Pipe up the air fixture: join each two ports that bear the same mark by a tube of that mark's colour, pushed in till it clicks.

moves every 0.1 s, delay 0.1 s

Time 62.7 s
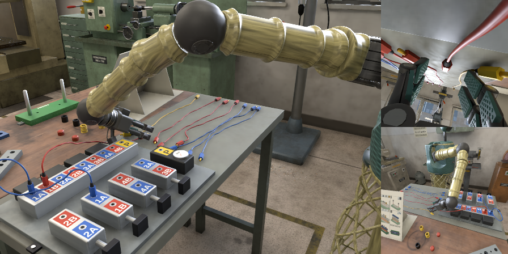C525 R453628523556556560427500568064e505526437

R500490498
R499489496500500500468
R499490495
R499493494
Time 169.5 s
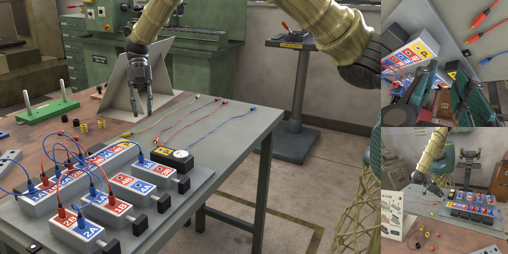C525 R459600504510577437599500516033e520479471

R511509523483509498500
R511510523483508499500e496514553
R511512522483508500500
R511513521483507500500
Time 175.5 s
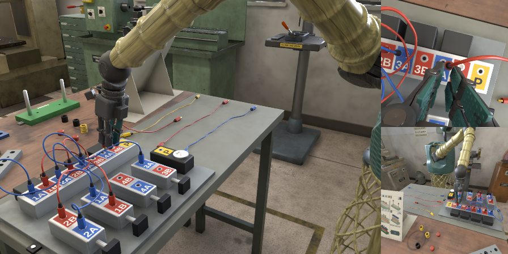C525 R436610467477597511557504582014e537488411

R486500476501498502500
R492499487
hold
R500499500
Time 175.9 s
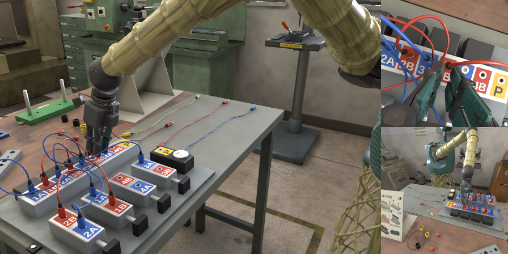C525 R431610458474596512553504585014e539492405

hold
hold
R500499501
R500499502
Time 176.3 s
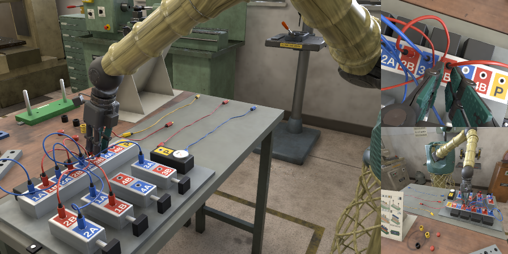C525 R431610458474596512553504585014e539492405

R500501502
R501504501
R501505500
R500504499
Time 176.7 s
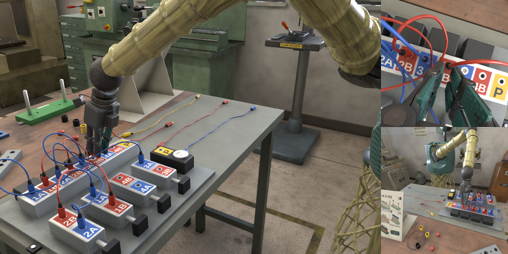C525 R431611459474596512553504585014e538492406

R500504499
R501504500
hold
R500503500
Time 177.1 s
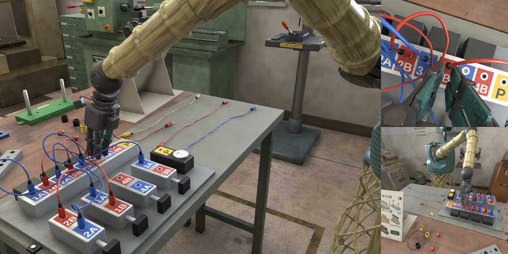C525 R431612458473596512553504585014e537493406

hold
hold
R500507500e497505499
R500511500e496507499
R500514500e495507500
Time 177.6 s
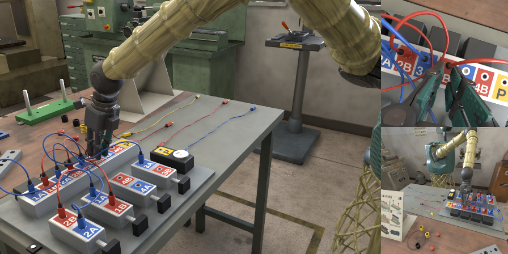C525 R431613458473595512553504585014e537493406

R500515500e494507502
R500519500e492508503
R499522501e491509503
R499522501e490509504
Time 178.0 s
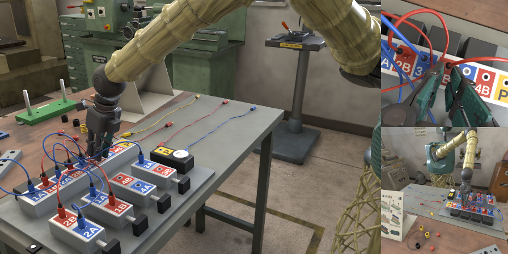C525 R431614458471595513553505585014e537494405

R500520500e491508505
R500513500e494505504
R500508500e495503504
R500503500e496501504
